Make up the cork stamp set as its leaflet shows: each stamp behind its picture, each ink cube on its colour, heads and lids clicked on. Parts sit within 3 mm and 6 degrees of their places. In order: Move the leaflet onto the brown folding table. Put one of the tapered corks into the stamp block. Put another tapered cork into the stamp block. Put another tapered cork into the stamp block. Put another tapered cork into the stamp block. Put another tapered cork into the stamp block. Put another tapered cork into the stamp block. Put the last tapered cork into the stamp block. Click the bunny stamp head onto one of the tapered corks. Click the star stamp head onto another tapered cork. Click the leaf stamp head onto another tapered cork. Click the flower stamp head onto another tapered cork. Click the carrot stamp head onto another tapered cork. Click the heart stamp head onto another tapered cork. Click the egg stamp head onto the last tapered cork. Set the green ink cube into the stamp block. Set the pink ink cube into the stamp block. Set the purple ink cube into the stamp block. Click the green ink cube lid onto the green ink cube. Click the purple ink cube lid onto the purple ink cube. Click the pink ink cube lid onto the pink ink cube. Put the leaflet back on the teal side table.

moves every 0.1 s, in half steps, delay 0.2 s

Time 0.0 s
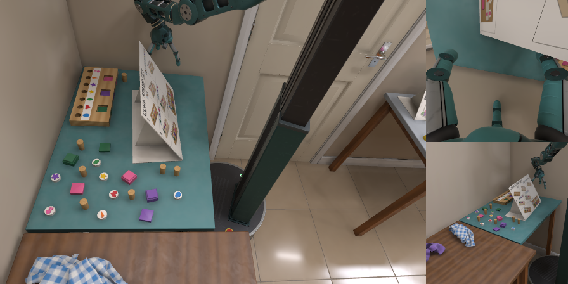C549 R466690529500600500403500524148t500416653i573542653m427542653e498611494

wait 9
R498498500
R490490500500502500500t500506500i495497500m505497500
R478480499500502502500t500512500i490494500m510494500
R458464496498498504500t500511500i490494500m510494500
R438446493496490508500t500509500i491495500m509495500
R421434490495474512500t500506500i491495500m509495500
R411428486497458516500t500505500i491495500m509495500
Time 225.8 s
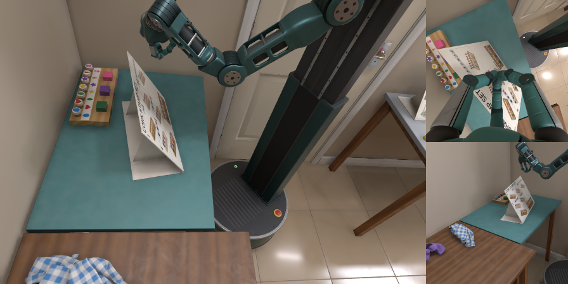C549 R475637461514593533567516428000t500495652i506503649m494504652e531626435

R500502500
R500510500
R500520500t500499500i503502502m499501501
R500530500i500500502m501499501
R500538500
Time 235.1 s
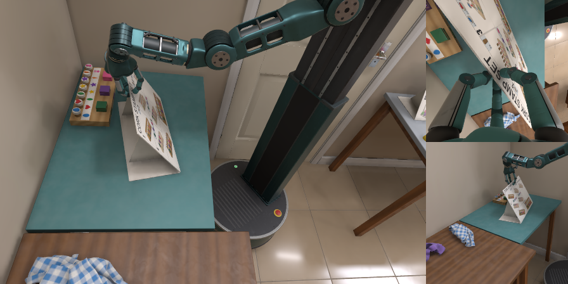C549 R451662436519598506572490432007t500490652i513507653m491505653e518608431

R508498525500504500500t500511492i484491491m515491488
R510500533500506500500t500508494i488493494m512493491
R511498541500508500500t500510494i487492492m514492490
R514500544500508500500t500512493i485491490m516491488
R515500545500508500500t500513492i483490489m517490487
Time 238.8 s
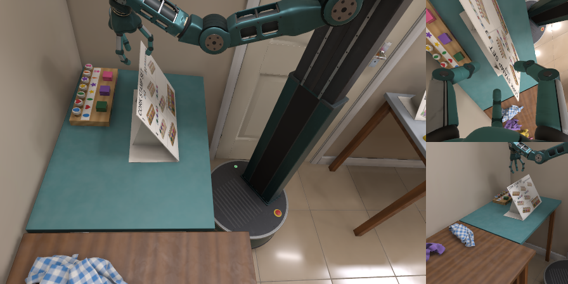C549 R452638457520598503563490423071t500457652i538522652m462522652e514602442

hold
hold
hold
hold
hold
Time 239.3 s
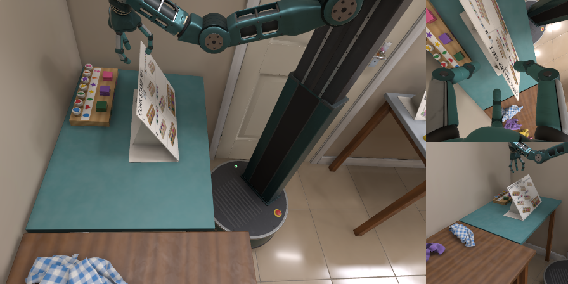C549 R452637457520598503563490423071t500457652i538522652m462522652e514602442

hold
hold
hold
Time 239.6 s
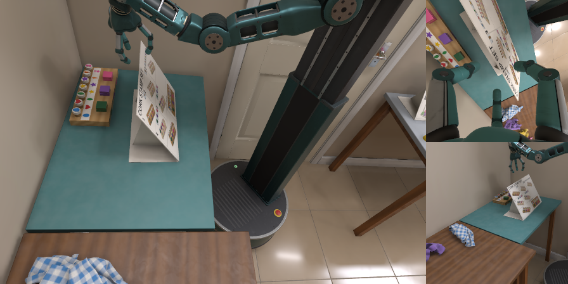C549 R452637457520598503563490423071t500457652i538522652m462522652e514602442

hold
hold
hold
hold
hold
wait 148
done
